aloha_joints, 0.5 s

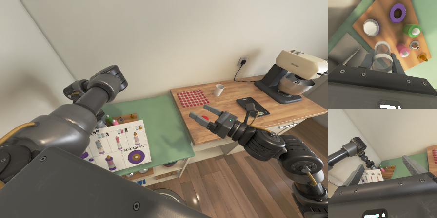R joints 35 31 -33 139 -43 -26 -86, 444 -14 1288, 42 90 -7, 84 -42 -34, 110. L joints 84 12 112 94 70 -8 57, 381 580 986, 0 0 -100, 95 -30 0, 45. Torso joints 919. Camera 125 26 1614, 63 23 -74, 34 -94 0
[1.464, 0.211, 1.952, 1.644, 1.218, -0.133, 0.988, 0.41, 0.606, 0.538, -0.569, 2.422, -0.756, -0.447, -1.504, 1.00, 0.919]

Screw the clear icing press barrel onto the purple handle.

[1.461, 0.384, 1.944, 1.531, 1.229, -0.089, 0.513, 0.33, 0.604, 0.539, -0.567, 2.421, -0.755, -0.444, -1.505, 1.00, 0.919]
